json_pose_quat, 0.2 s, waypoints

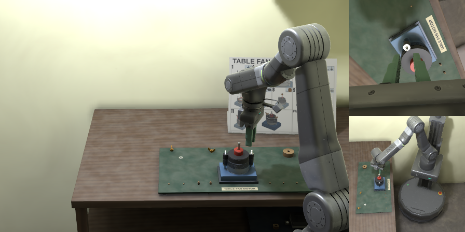R 367 -365 1003, 0 0 -100, 9 100 0, 22. Camera 20 1298 1965, 31 -83 -46, -94 -35 0
{"arm": {"position": [0.367, -0.365, 1.003], "rotation": [0.001, 0.044, 0.999, 0.000], "gripper": 0.022}}

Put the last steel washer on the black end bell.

{"arm": {"position": [0.389, -0.367, 1.023], "rotation": [-0.001, 0.046, 0.999, 0.002]}}
